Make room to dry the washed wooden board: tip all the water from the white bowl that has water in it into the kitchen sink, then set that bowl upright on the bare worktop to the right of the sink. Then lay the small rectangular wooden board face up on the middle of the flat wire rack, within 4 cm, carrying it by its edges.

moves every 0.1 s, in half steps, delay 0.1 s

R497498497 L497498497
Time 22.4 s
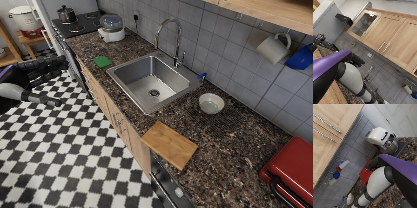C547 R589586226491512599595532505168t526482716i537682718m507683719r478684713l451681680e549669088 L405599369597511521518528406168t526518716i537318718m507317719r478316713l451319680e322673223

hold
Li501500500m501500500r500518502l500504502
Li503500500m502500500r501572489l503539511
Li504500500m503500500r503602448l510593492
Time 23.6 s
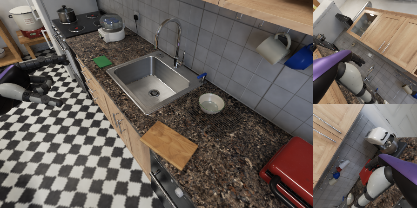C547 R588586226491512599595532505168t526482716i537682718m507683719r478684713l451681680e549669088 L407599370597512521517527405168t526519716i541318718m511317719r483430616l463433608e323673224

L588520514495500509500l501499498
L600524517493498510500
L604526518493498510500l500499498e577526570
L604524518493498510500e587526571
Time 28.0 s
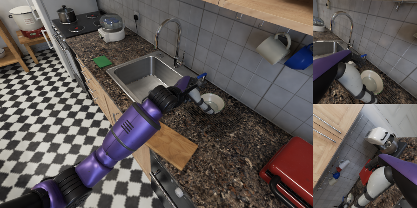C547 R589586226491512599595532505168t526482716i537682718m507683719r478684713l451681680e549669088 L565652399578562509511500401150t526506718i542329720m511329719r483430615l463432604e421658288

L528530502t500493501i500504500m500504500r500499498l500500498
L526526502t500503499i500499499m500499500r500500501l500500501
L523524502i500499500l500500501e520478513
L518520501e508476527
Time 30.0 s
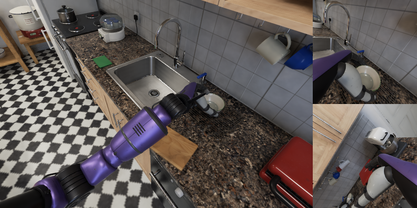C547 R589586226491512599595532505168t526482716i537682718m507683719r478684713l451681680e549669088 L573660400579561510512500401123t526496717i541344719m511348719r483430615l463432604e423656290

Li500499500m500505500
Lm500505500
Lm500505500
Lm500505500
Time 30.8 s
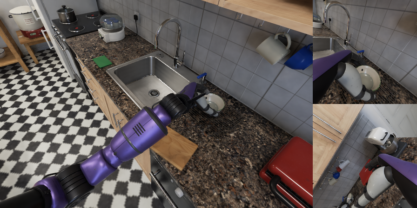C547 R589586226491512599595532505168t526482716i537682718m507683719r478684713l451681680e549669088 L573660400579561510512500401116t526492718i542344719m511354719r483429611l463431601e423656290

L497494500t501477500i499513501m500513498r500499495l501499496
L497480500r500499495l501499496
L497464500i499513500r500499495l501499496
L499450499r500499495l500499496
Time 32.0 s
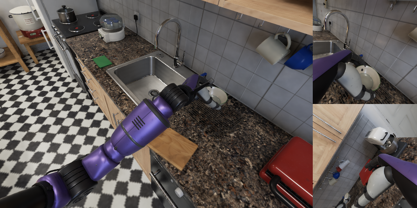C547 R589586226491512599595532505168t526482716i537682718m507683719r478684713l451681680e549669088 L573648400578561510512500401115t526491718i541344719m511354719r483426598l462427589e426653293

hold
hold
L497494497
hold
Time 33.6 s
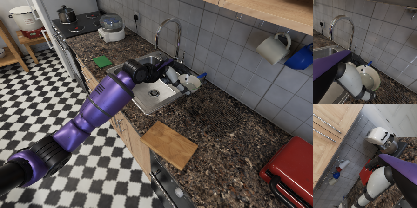C547 R589586226491512599595532505168t526482716i537682718m507683719r478684713l451681680e549669088 L537643425578562491489500401115t526491718i541345719m511354719r483425598l462427589e393643315

L402500567500512497500
L402502567501512499500
L403508565500512500500
L405508567501510501500
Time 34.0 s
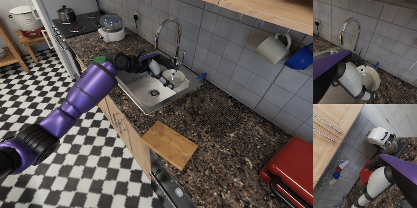C547 R589586226491512599595532505168t526482716i537682718m507683719r478684713l451681680e549669088 L518645439577561481476500403115t526491718i541345719m511354719r483425598l462427589e383634322

L406512565504510501500
L411512559509512503500
L438510543517514505500
L467506524526512508500
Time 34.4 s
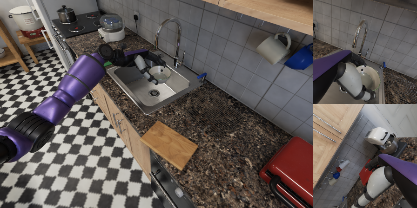C547 R588586226491512599595532505168t526482716i537682718m507683719r478684713l451681680e549669088 L500648451573563475463506407115t526491718i541345719m510354719r483425598l462427589e382625329

L485504510531512510500
L489502506534512510500
L489500506534512507500
L489504506531514507500
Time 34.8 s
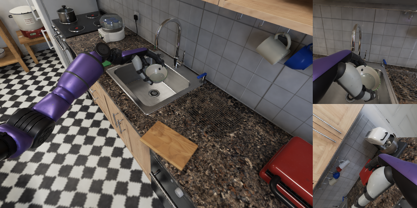C547 R589586226491512599595532505168t526481716i537682718m507683719r478684713l451681680e549669088 L498651454566573483451525416115t526491718i541345719m511354719r483425598l462427589e382624329

L492502506530516506500
L493500504530516506500
L490502502530514506500
L492500500530516506500
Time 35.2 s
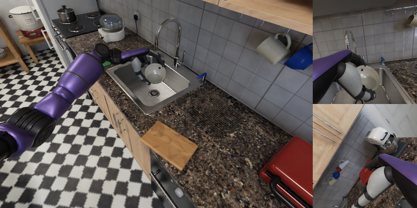C547 R589586226491512599595532505168t526482716i537682718m507683719r478684713l451681680e549669088 L496652457560579494440540431115t526491718i541345719m511354719r483425598l462427589e383623329

L494498497528516505500
L498496496528516505500
L498498493530518506500t501476499
L497494492530518506500
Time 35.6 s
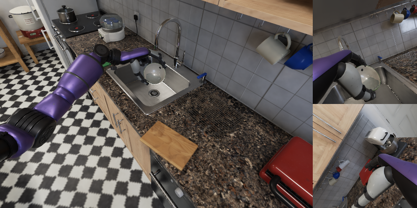C547 R589586226491512599595532505168t526482716i537682718m507683719r478684713l451681680e549669088 L496653457556582505429551451115t527491718i541345719m511355719r483425598l462427589e384623329

L497494492529518508500
L498496493529518508500
L498496493529518508500
L496498493527518506500t501475500i499514500m500514498
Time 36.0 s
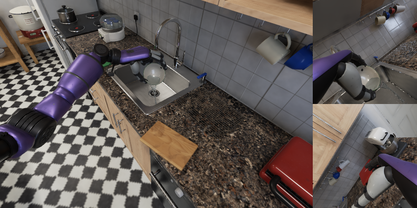C547 R589586226491512599595532505168t526482716i537682718m507683719r478684713l451681680e549669088 L496653457553583518421556475115t526491717i541345719m511355719r483425598l462427589e384623329

L496496493528518505500
L497498492528518505500
L498500493529518508500
L498498493529518508500
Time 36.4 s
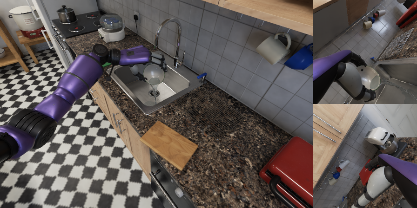C547 R589586226491512599595532505168t526482716i537682718m507683719r478684713l451681680e549669088 L496653457552580530416555499115t527491717i541345719m511355719r483425598l462427589e384624329

L497498492529518508500
L496498493529518508500
L496500493529518508500
L497500494527518506500
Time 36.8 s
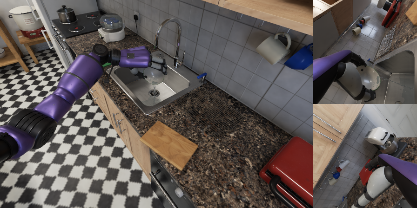C547 R589586226491512599595532505168t526482716i537682718m507683719r478684713l451681680e549669088 L496653457552575541415548520115t527491717i541345719m511355719r483425598l462427589e384624329

L497500494527518506500
L497498494526516505500
L494498495520512505500
L496500496513510504500
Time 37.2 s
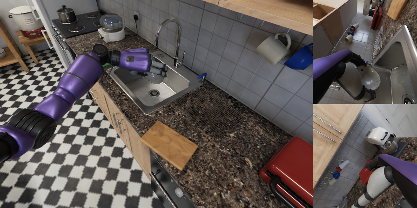C547 R589586226491512599595532505168t526482716i537682718m507683719r478684713l451681680e549669088 L496653457555568549417538540115t527491717i541345719m511355719r483425598l462427589e384624329

L497498497506506503500
hold
hold
hold
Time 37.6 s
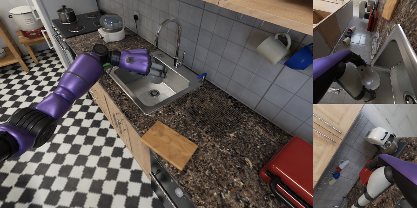C547 R589586226491512599595532505168t526482716i537682718m507683719r478684713l451681680e549669088 L496653457555566550418535545115t527491717i541345719m511355719r483425598l462427589e385623330

hold
L498492496493496499500
L498490496484490496500
L500486494479486494500
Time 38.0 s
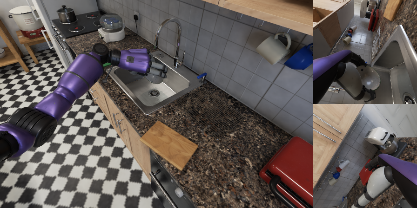C547 R589586226491512599595532505168t526482716i537682718m507683719r478684713l451681680e549669088 L496653456554569548417538540115t527491717i541345719m511355719r483425598l462427589e385623330

L500486494473482494500
L501484496471482492500
L501484496470482491500
L501484496470480491500e521488506
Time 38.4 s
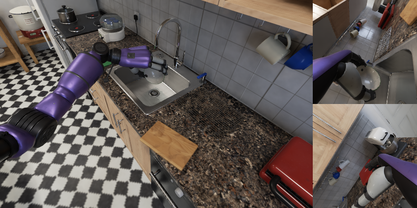C547 R589586226491512599595532505168t526482716i537682718m507683719r478684713l451681680e549669088 L497651455552577538415549519115t527491717i541345719m511355719r483425598l462427589e385623329

L501486496470480491500e519488506
L498486496471480492500
L498486496471482492500
L500486494471482490500
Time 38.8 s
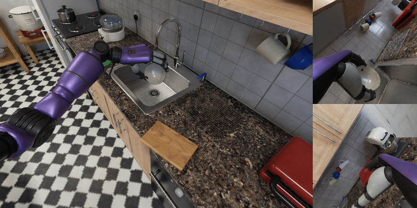C547 R589586226491512599595532505168t526482716i537682718m507683719r478684713l451681680e549669088 L498650455551582527416554496115t527491717i541345719m511355719r483425598l462427589e383623330

L504486487471482490500
L517488464471482492500
L533486438470484494500
L547486415471488492500
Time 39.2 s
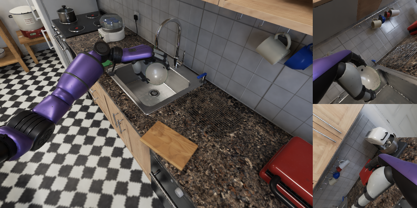C547 R589586226491512599595532505168t526482716i537682718m507683719r478684713l451681680e549669088 L501648449553584514421555471115t527491717i541345719m511355719r483425598l462427589e382626328

L551488408471490492500
L551492405470494494500
L549490409470498494500
L551490411469502495500
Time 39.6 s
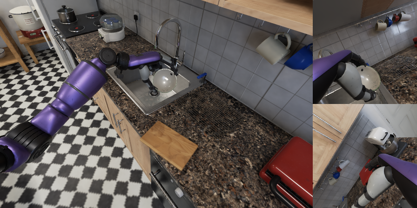C547 R589586226491512599595532505168t526482716i537682718m507683719r478684713l451681680e549669088 L512646429556583500427549452115t527491717i541345719m511355719r483425598l462427589e378635322

L552490409466506495500
L552492409467508497500
L554494411467506497500
L555494409467508500500
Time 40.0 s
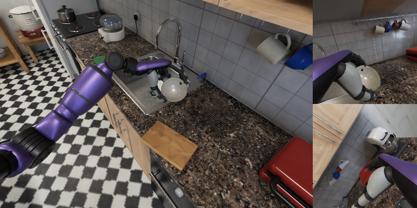C547 R589586226491512599595532505168t526482716i537682718m507683719r478684713l451681680e549669088 L524645408557579479427538443115t526491717i541345719m511355719r483425598l462427589e381639319

L554496408468508502500
L554496411468508502500
L555500409469508504500
L555498409470508505500
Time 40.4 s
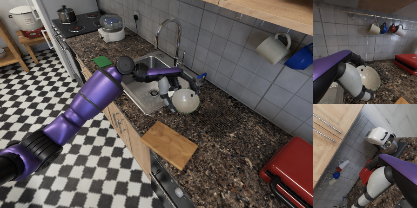C547 R589586226491512599595532505168t526482716i537682718m507683719r478684713l451681680e549669088 L538645384554571456424519438115t526491717i541345719m511355719r483425598l462427589e390642316

L556498408470510505500
L554496408475510506500
L554498408480512506500
L554496408487512505500
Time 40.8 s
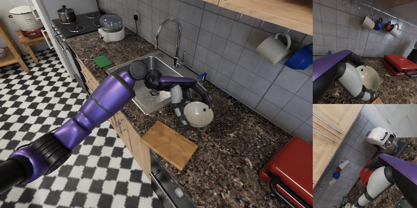C547 R589586226491512599595532505168t526482716i537682718m507683719r478684713l451681680e549669088 L549645366548564440420505440115t526491717i541345719m511355719r483425598l462427589e397642314

L556496405492514503500
L556496405496514502500
L556496405500514500500
L555498403501512499500
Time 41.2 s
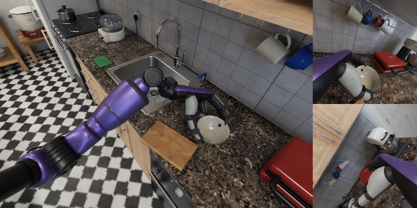C547 R589586226491512599595532505168t526482716i537682718m507683719r478684713l451681680e549669088 L562645342539562432413499450115t526491717i541345719m511355719r483425598l462427589e410644310

L552502404501508499500
L545514416500506497500
L536530432
L519548460499502499500
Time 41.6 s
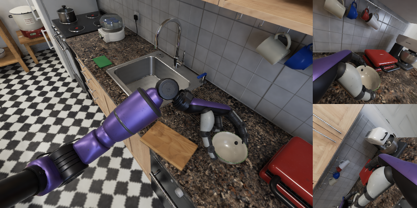C547 R589586226491512599595532505168t526481716i537682718m507683719r478684713l451681680e549669088 L572647325535562430411500455115t526491717i541345719m511355719r483425598l462427589e415646306

L504560484
L497552500
L494540503
L496528502
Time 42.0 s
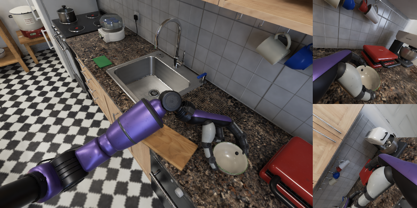C547 R589586226491512599595532505168t526482716i537682718m507683719r478684713l451681680e549669088 L574660322535562429410500456115t526491717i541345719m511355719r483425598l462427589e415651300

L497522500
L499512499
hold
hold
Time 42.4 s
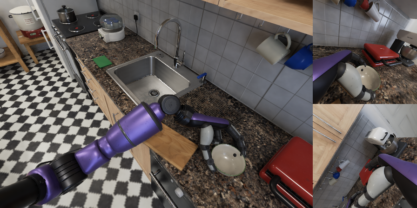C547 R589586226491512599595532505168t526482716i537682718m507683719r478684713l451681680e549669088 L574663322535561429411500455115t526491717i542345719m511355719r483425598l462427589e415652299

Lt502481500i499510500m500510498
Lt500494500i500503500m500503499
L499498499t500501500i500499500m500499500l500500501
Lt500502500i500498500m500498500l500500501
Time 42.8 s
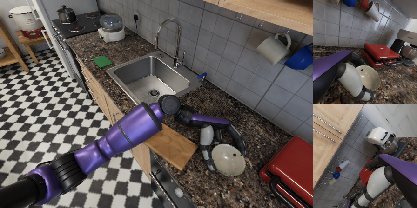C547 R589586226491512599595532505168t526482716i537682718m507683719r478684713l451681680e549669088 L574663322535562430411500455117t526493717i542344719m511354719r483425598l461427589e415652299

Lt500503500i500497500m500497500l501500500
Lt500504500i500496500m500496500l501500500
Lt500510500i500489500m500482500r500503507l501503506
Lt500517500i500483500m500475500r500502506l501502505
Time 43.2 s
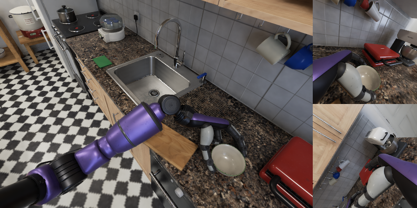C547 R589586226491512599595532505168t526482716i537682718m507683719r478684713l451681680e549669088 L574663322535562430411500455131t526499717i542338719m511346720r483426600l461428591e415652300

Lt500517500i500480499m500472500r500503512l501503510
Lt500513499m500482500
Lt500506499r499499506l500500505
L496494499r500500504l501500503
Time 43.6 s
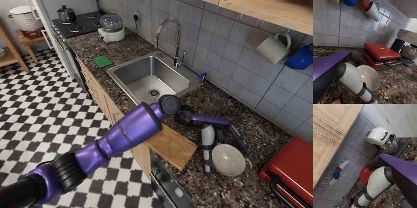C547 R589586226491512599595532505168t526482716i537682718m507683719r478684713l451681680e549669088 L574663322535562430411500455168t526518716i542317718m511318720r483428611l462431601e415652300

L494476503l501500503
L493456507
L493438510r500501502l501501502
R497498497 L489432512
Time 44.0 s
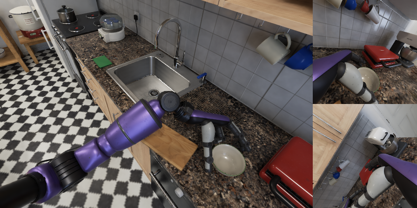C547 R589586226491512599595532505168t526482716i537682718m507683719r478684713l451681680e549669088 L573655323536562430411500454168t526519716i542318718m511317720r483429615l463431604e415650302

L476436516504498501500
L458450521504494504500
L430472528506488505500
L408496531509484505500
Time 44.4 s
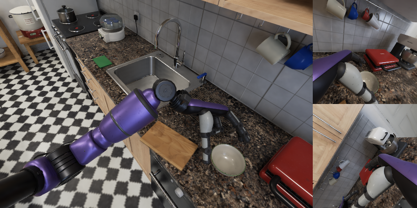C547 R589586226491512599595532505168t526482716i537682718m507683719r478684713l451681680e549669088 L565645328538566435414499449168t526518716i542317718m511317720r483430616l463432605e408648307

L396512534509484508500
L396514534507486510500
L399514534509486511500
L399516532509486511500
